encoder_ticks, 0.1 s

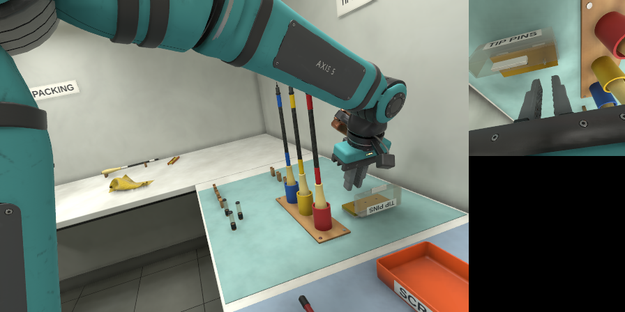R joints -12 10 106 22 59 -79, 725 216 807, 5 34 -94, -99 17 0, 16. Base. Camera 293 -201 1092, 31 91 -28, 91 -37 -20
1910,2164,3248,2299,2714,1150,16,0,0,2048

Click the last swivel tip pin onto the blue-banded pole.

1910,2172,3265,2306,2691,1137,16,0,0,2048
